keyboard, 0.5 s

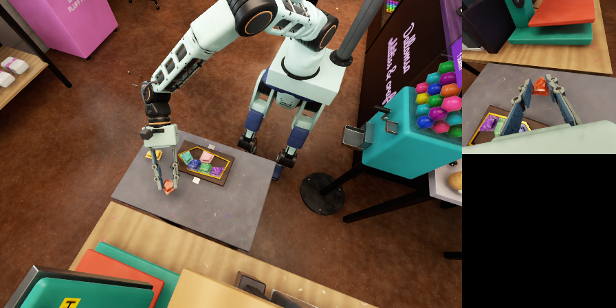R -191 662 222, 8 61 -79, -99 0 -11, 35. Base. Camera 745, 2 90 44, 100 -2 0

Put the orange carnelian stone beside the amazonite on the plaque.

> d30 w47 e34 x6
